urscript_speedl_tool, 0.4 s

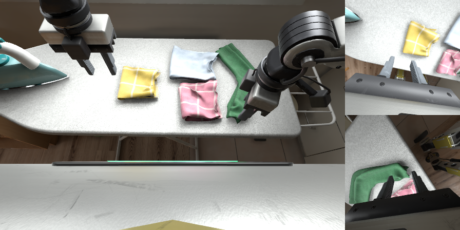R 192 383 194, 0 100 0, -42 0 -91, 48. L -169 312 260, 0 100 0, 100 0 0, 43. Base. Head 0 66. Camera 1325, 0 91 41, 100 0 0

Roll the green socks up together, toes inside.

speedl(in_tool([0.002, -0.001, 0.007, 0.00, 0.00, 0.00]), a=5) # right
rq_move(143) # right
speedl(in_tool([0.000, 0.000, 0.000, 0.00, 0.00, 0.00]), a=5) # left
rq_move(155) # left
set_base([0.000, 0.000, 0.000])
set_head([0.00, 0.00])
